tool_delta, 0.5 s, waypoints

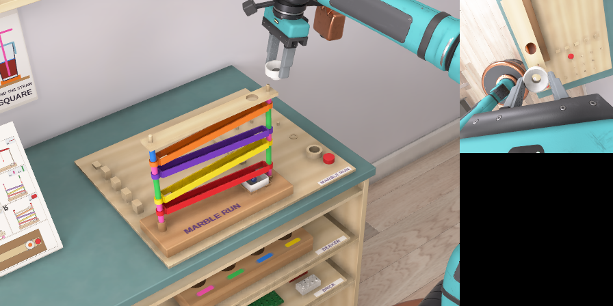R 66 870 1404, -18 98 -9, -45 0 90, 46. Camera 1209, -3 62 79, 100 4 0

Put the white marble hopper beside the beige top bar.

R526499509500501500492
